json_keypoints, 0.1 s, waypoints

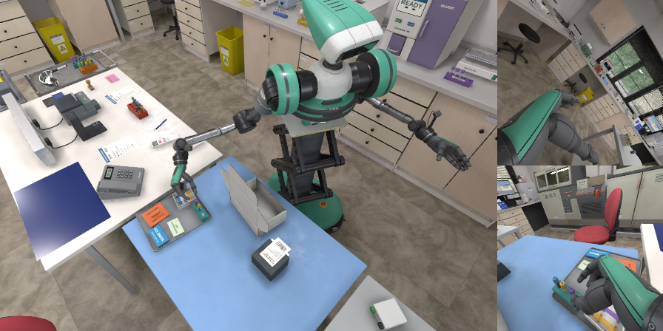R 186 -633 96, 56 42 -71, 60 -80 0, 14, tips 15 26 124, 15 67 126, 7 44 74, -10 40 66, -22 39 60. L 407 420 223, 90 -44 -6, -43 -89 15, 96, tips 15 12 123, 21 -106 124, 4 -106 125, -13 -107 122, -28 -104 102. Base. Camera 922 -552 1070, -64 15 -75, 26 97 -2
{"right": {"points": [117.9, -683.8, 181.0, 175.5, -619.7, 95.9, 195.9, -646.8, 96.0], "thumb": [14.9, 26.4, 124.4], "index": [14.9, 67.0, 125.7], "middle": [6.5, 43.6, 74.2], "ring": [-9.8, 40.1, 66.2], "little": [-21.6, 39.3, 59.6]}, "left": {"points": [298.8, 472.6, 229.3, 381.9, 368.4, 231.4, 431.2, 471.9, 213.8], "thumb": [15.0, 11.9, 123.1], "index": [21.1, -105.6, 124.2], "middle": [3.9, -106.2, 125.3], "ring": [-12.6, -106.9, 121.5], "little": [-28.1, -104.4, 102.2]}, "base": [0.0, 0.0, 0.000]}

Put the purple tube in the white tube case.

{"right": {"points": [118.3, -679.7, 180.2, 180.2, -615.7, 98.1, 199.3, -642.6, 98.2], "thumb": [15.1, 26.2, 124.5], "index": [14.8, 67.1, 125.7], "middle": [6.4, 43.7, 74.9], "ring": [-9.9, 40.3, 66.9], "little": [-20.5, 39.4, 59.6]}, "left": {"points": [298.8, 472.8, 229.2, 381.8, 368.5, 231.4, 431.1, 472.0, 213.7]}, "base": [0.0, -0.1, 0.000]}
